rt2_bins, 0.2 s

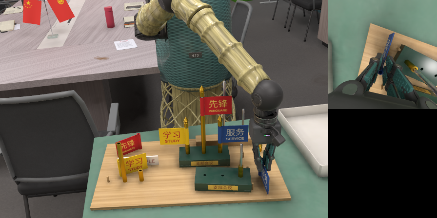R 864 190 79, 0 0 -100, 7 -100 0, 13. Base. Camera 1744 -5 765, -87 -9 -48, -6 99 -8

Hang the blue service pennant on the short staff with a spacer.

0 128 128 142 128 128 128 255 128 128 128
